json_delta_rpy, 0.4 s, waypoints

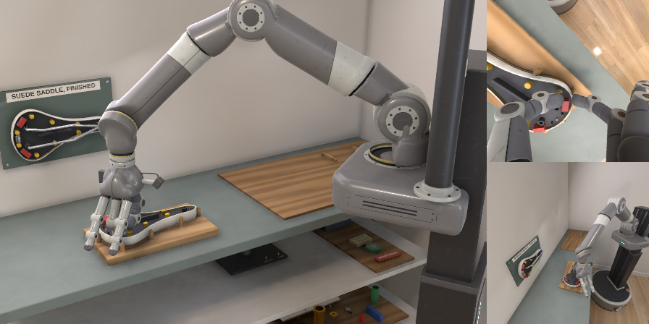R 654 244 70, -1 4 -100, -15 99 4, 12, tips 0 -19 158, 30 120 161, 0 16 160, -30 124 157. Base. Camera -241 1350 803, 42 -83 -37, -89 -46 -1

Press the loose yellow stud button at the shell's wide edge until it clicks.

{"arm": {"position": {"x": 0.4, "y": -0.2, "z": -20.7}, "rotation": {"roll": 0.1, "pitch": 0.0, "yaw": 0.0}, "thumb": {"thumb_x": 0.0, "thumb_y": 0.4, "thumb_z": 0.2}, "index": {"index_x": 0.0, "index_y": 4.4, "index_z": -4.1}, "middle": {"middle_x": 0.0, "middle_y": -0.1, "middle_z": 0.0}, "ring": {"ring_x": 0.0, "ring_y": -0.2, "ring_z": 0.2}}}
